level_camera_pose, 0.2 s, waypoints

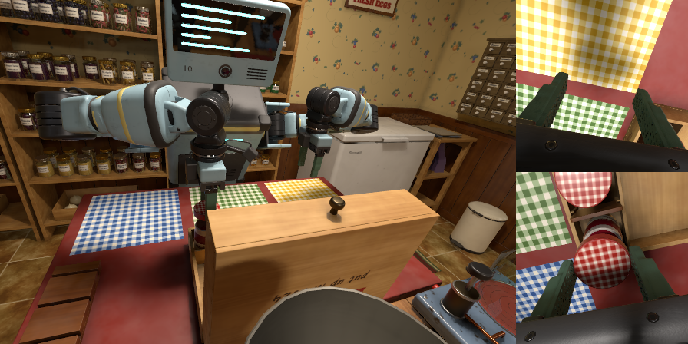R -77 327 457, 0 100 1, 33 1 -94, 57. L 193 325 706, -1 100 0, 34 0 -94, 70. Base. Camera 468, 5 45 89, 99 -11 0
R481582364500600501533501406057 L548581427499600500534500406070 B500500500

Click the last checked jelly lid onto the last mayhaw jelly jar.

R481583364500600500533500406047 L548581427499600500534501406070
